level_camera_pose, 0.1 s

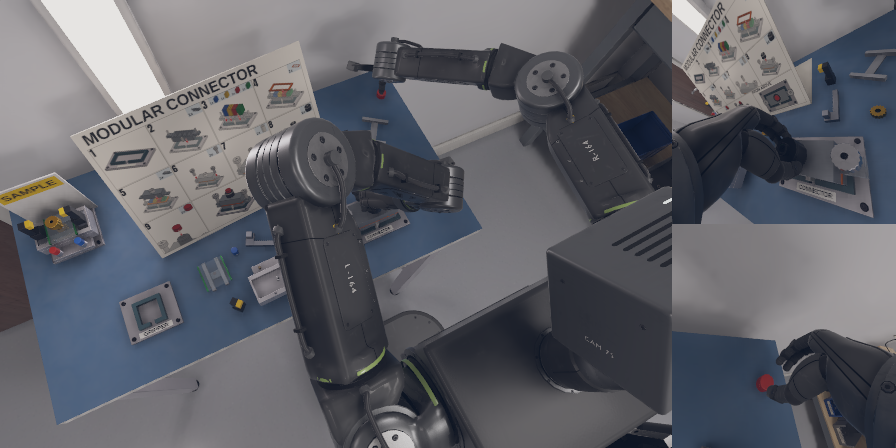R 150 817 673, 0 100 0, 29 0 96, 29, tips 13 19 105, 20 60 106, 6 60 105, -8 34 55, -18 33 50. L 111 769 337, 0 100 0, 90 0 -44, 29, tips 14 -18 104, 20 -60 105, 5 -60 105, -8 -34 52, -18 -33 47. Base. Camera 1711, 4 94 35, 100 -4 0
R537704418500600500529500596029t500500500i500500500m500500500r500500500l500500500 L528692334500600500590500456029t500500500i500500500m500500500r500500500l500500500 B500500500

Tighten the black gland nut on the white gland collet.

L528693334500600500579500439014t499486497i500507499m501505499r500500498l501499498
